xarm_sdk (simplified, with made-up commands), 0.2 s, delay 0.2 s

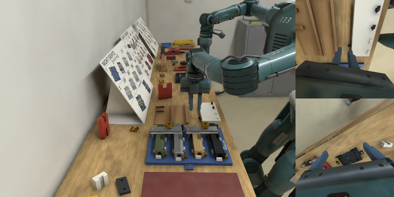R 390 -330 123, 0 0 -100, 15 99 0, 110. L 423 132 52, 0 0 -100, -99 10 0, 20. Base. Camera 387 1065 510, 22 -89 -41, -98 -21 -6
right.set_servo_cartesian([390.4, -330.4, 123.0, -179.8, 0.1, 171.6])
right.set_gripper_position(850)
left.set_servo_cartesian([423.4, 132.4, 51.7, 179.9, 0.0, -95.9])
left.set_gripper_position(155)
base.move(0.0, 0.0, 0.0)

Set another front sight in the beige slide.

right.set_servo_cartesian([390.7, -330.4, 123.2, -179.8, 0.1, 171.6])
left.set_servo_cartesian([417.1, 130.1, 51.7, 179.9, 0.0, -46.0])
base.move(0.0, 0.2, 0.0)
